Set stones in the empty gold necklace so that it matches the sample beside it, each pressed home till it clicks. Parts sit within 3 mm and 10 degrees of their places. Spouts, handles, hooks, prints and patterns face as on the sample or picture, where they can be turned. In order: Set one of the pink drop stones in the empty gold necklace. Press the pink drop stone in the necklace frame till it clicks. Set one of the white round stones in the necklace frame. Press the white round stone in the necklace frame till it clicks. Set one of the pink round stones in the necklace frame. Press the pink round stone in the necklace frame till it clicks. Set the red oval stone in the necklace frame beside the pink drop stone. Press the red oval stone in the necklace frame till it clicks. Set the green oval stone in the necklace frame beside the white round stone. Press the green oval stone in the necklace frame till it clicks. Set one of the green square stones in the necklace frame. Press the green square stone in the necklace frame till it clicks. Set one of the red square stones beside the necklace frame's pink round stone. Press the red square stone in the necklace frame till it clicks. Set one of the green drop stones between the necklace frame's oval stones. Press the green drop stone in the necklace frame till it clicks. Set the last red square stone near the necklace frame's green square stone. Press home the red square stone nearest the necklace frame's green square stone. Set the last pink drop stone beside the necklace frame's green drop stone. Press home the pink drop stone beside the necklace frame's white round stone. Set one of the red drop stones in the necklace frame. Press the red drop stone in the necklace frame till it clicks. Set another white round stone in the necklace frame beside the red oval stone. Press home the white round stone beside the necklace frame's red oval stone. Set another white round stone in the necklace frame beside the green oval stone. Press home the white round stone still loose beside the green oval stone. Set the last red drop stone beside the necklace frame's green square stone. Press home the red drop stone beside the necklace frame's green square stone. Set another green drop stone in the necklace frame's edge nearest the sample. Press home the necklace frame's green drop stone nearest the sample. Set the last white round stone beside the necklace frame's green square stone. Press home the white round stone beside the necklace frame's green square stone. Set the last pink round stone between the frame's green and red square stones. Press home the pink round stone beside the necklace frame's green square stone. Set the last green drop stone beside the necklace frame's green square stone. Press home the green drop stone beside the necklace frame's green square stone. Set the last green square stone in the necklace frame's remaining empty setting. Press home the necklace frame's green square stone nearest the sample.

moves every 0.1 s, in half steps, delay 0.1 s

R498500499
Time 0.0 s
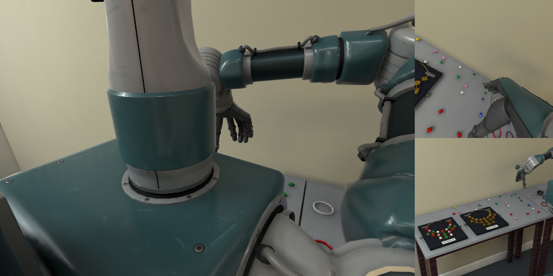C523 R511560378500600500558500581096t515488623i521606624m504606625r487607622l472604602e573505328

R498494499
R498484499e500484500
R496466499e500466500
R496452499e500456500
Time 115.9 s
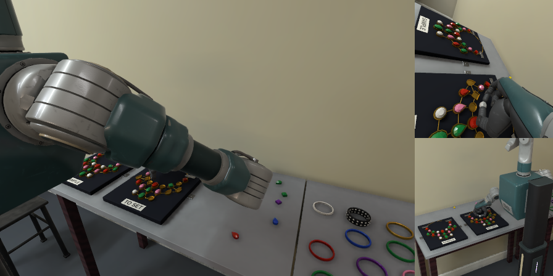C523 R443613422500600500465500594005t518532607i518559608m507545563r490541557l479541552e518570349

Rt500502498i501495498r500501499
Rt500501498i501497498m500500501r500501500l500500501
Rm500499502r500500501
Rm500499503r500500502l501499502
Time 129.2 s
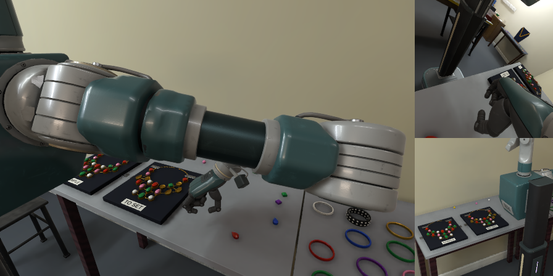C523 R496613371497600500401497487017t518525607i517569608m506543574r490540566l478539559e542534307

R583528450499458494500
R560524461498468496500
R540516474499478497500
R518508488
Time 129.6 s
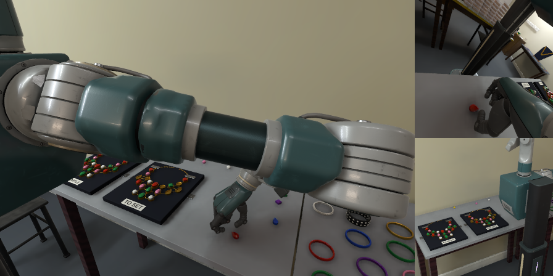C523 R513619361499600500409499459017t518525607i517569608m506543574r490540566l478539559e541533305

hold
R498500499498500499500
hold
R498502499t499502500i500497500
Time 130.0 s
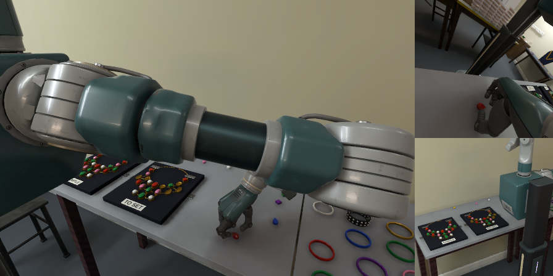C523 R515620359499600499411499455017t518525607i517569608m506543574r490540566l478539559e541533305

R498508499t500504500i501495500
R497516501498502499500i501495500
R497514501t501503500i501495500
R497508501t500502500i500495500
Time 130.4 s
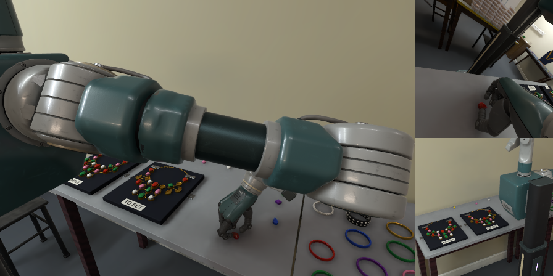C523 R516622359499600499411499455012t517528607i518565608m506543574r490540566l478539559e541534305

R498502499t500502500i500495500
Rt500503500i501495500
Rt500503500i501494500
Rt500504500i501494500
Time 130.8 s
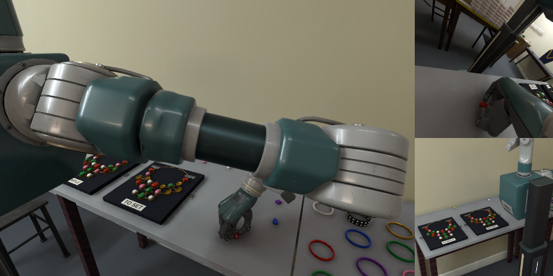C523 R516623359500600498410499456006t518531607i518560608m506543574r490540566l478539559e541535306

Rt500500499i500499499
Rt500503498i500497497m500500499r500500498l501500499
R498498499m500500497r500500497l501501498
R498486499t501505498i501495498l501500497
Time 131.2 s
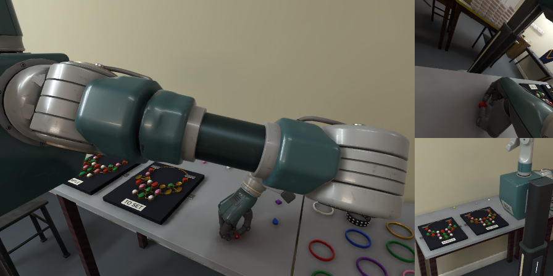C523 R516623359500600498410499456004t517531607i519558608m506543574r490540566l479539559e541535306

R493472503500502500500m500500497r500500497
R476462518501514498500t500505497i501493497m500500497r500500497l500500498
R455462535501526498500t500506497i501492496m500500497r500500497l500500498e502488504
R430470554500542500500
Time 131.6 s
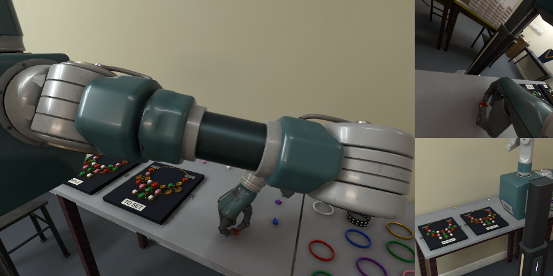C523 R514618361500600499409499459003t518532607i519558609m506543570r490540562l479539556e541533305

R411476570500552500500m500500497r500500497l501501498
R401482578500558500500
R401486578500558500500m500500497r500501497l500501498
R399492577502558501500e501514542
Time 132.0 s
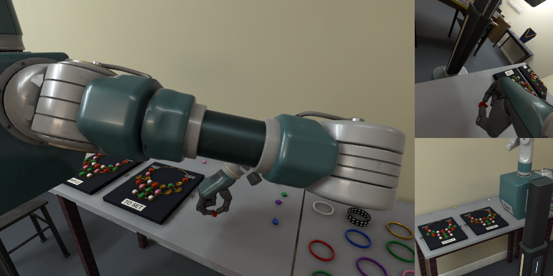C523 R498613374501600498400500491003t518532607i518558609m506544566r490540559l479540553e542534309

R399494577503560499500t500507496m500501498l500501498e498518549
R401496578503560499500m500501498r499501499l500501499
R402500576502558501500
R410504569502552501500
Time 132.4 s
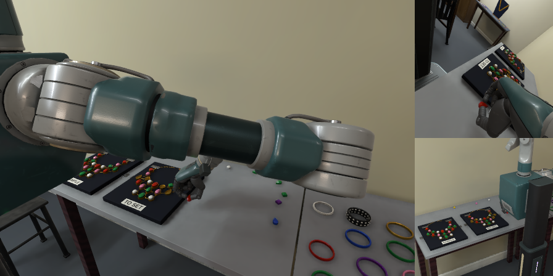C523 R479612390501600498405501531004t518532607i518558609m506544564r490541557l479541551e541538320

R419508559503546499500r500502499
R439512543503536499500
R458514530503524499500
R480510515500512500500
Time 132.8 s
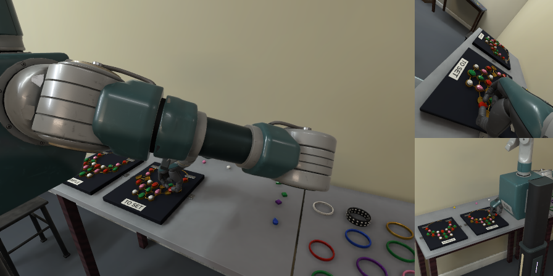C523 R463613402500600498420501560004t518532607i518558609m506544563r490543556l478542551e538546332

hold
hold
hold
R497506498503498499500
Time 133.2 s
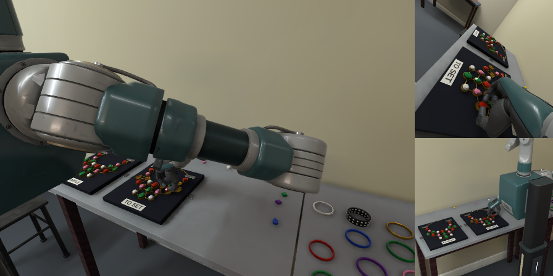C523 R461615404500600498423501564004t518532607i518558609m506544563r490543556l478542551e536548334

R497512498502496501500
R499514497502496501500
R498510499
R498506499
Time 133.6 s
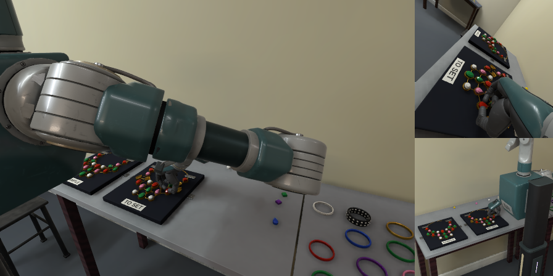C523 R461617404499600499422500562004t518532607i518558609m506544563r490543556l478542551e536549334

hold
hold
Rt499505497i501494497
R497502498t500502499i501498499
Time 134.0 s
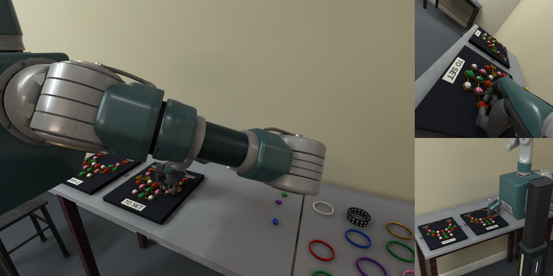C523 R461617404500600500422500562004t518533607i518558609m506544563r490543556l478542551e536549334

Rt500499500i500501500
Rt500498500i500501500
Rt500497500i499502500
Rt500497500i499503500
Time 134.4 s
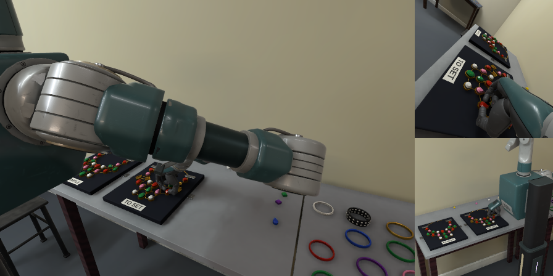C523 R461618404500600499422500562005t518531607i518559609m506544563r490543556l478542551e536549334

R498492499t500495500i499508499m500500502r500499501l500499501
R497486501502500501500t500494500i499509499m500499506r500499502l500499504
R492482504503500502500t499497500i499506500m500498507r500498506l500499503
R486486510505500506500i500502500m500499507r500499504l501499506
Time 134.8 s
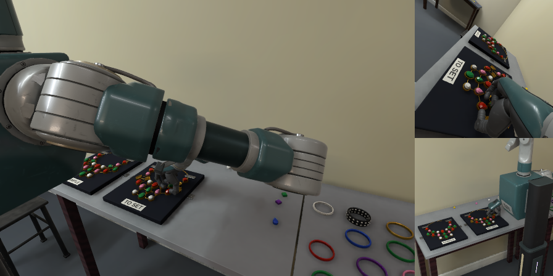C523 R461616404499600500422499562015t518525607i517567608m506544567r490542558l478540554e536549333

R480494515505500506500m500500505r500499507
R479500517504500505500m500501504r500499505l501499504
R482506512r500499503
R492510504502500501500r500500501
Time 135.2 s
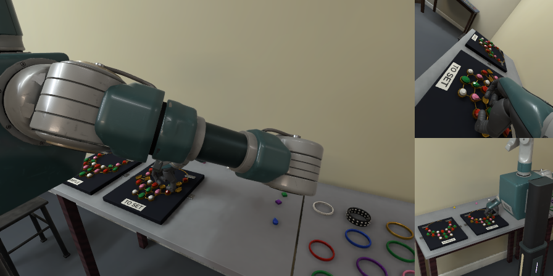C523 R458615407495600503422494562015t517525607i517568608m506543574r490540565l479539559e536550335

R497514498r500500501
R498516499
R498520499t501500500
R498522499
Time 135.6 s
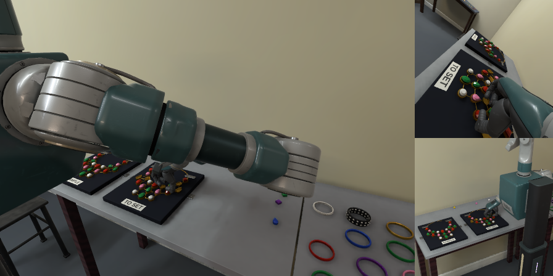C523 R457617407495600504422494562015t517526605i517568608m506544574r490540566l479539559e535551335

Rt501499502
hold
hold
R496496499t501496505i500501500e504490501
R498476499
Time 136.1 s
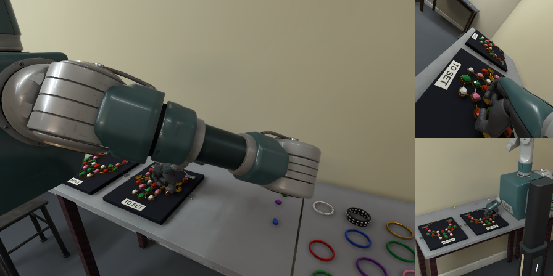C523 R458617407496600504422494562013t517527603i517568608m506544574r490540566l479539559e535552336

R522472503500502500500t501495505
R553480504502504497500t500499500
R586492508503508492500t499501499
R606496514501510491500t499502498
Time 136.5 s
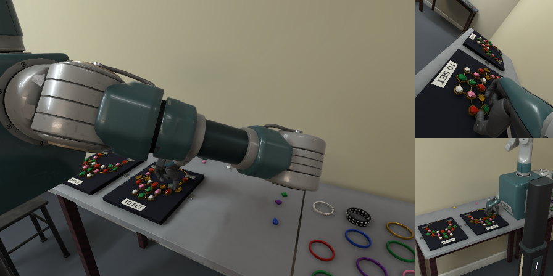C523 R462613408496600504422495563018t518523609i517569608m506544574r490540566l479539559e537547334

R619498518502510489500
R620498519502510489500
R621498517502512489500
R620500516501512488500
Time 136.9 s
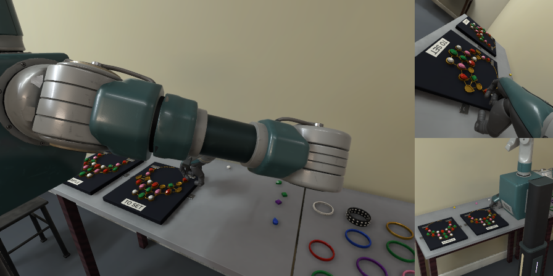C523 R486613411503600505427499568017t517525607i517569608m506544574r490540566l479539559e540541326

R620500516501510488500
R620498516501510488500e505482489
R620498516501512488500
R620498516501512488500
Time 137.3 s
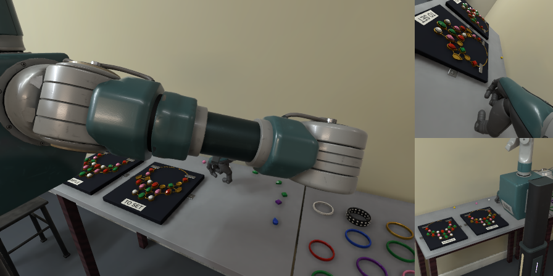C523 R511613415511599505432503573017t517525607i517569608m506544574r490540566l479539559e541537321

R620500516499510487500
R620500516499510487500
R619510518501512488500
R617520517500512490500
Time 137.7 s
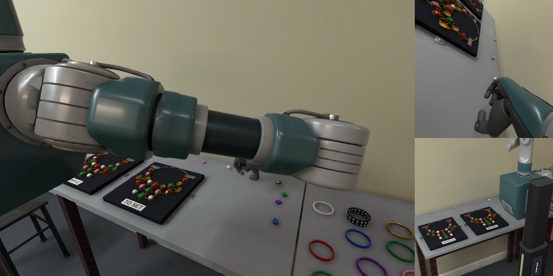C523 R537613418519598504439509578017t517525607i517569608m506544574r490540566l479539559e542537322

R606528514500510490500e494514542
R592526514500508490500
R566520509498506492500
R543514505499504494500
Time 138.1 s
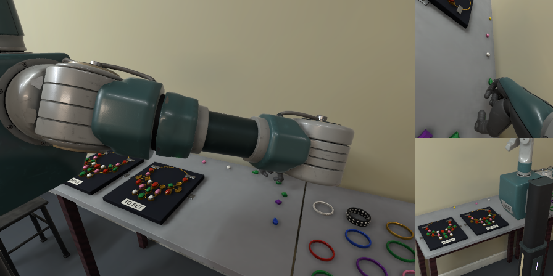C523 R559618421525597502445513583017t517525607i517569608m506544574r490540566l479539559e540539329

R521506502501502496500
hold
hold
hold
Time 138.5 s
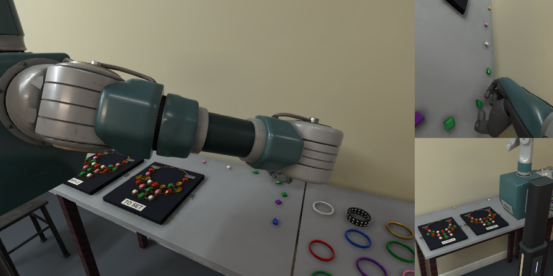C523 R566620422528596501447514584017t517525607i517569608m506544574r490540566l479539559e539541332

hold
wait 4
R496508499500502500500t500504500i500495500
R497516501499504502500
R497516501i501495500
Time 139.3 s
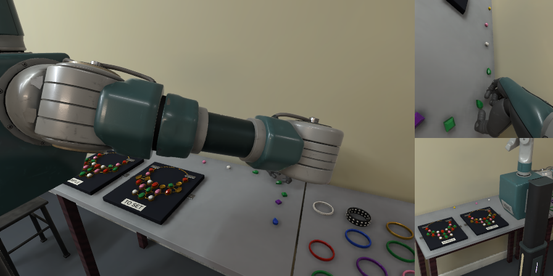C523 R566620422528596501447514584015t517526607i517568608m506544574r490540566l479539559e539541332

R497506501500502500500t501502500i501495500
Rt501502500i501495500
R497498498t500502500i500495500
Rt500503500i500495500
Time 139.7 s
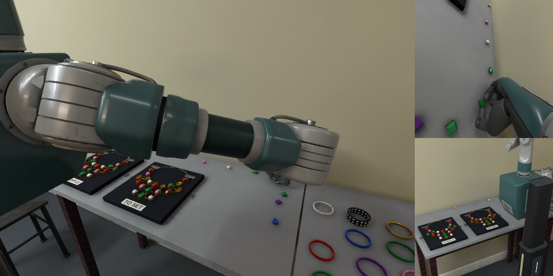C523 R566623423527596500449514585008t518530607i518561608m506544574r490540566l479539559e539542333

Rt500504500i501495500
Ri501494500
Rt500501498i500498498
Rt500504497i500496497m500500498r500500498l500500498
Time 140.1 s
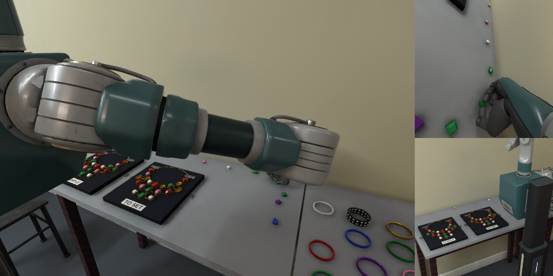C523 R566623423527596500449514585004t518531608i519557609m506544574r490540566l479539559e539542333

R498484499t501507495i501495495m500500497r500500497
R493470500500502500500m500500497l501500497
R470458501500514500500t500505497i501493496m500500497r500500497
R440462503500526500500m500500497r500500497l501501497
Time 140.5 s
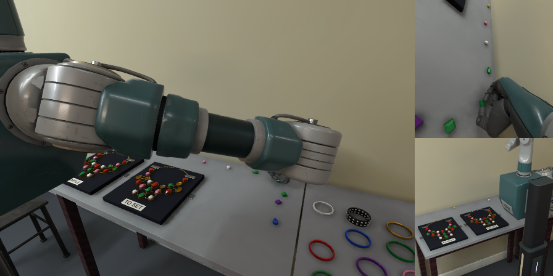C523 R566620423527596500449514585004t518533607i518559608m506544571r490540564l479539557e539541332

R419466505501538498500m500500497r500500497
R407478505500544500500
R400484505499548502500m500500497r500500497l500500498
R396488504499550502500
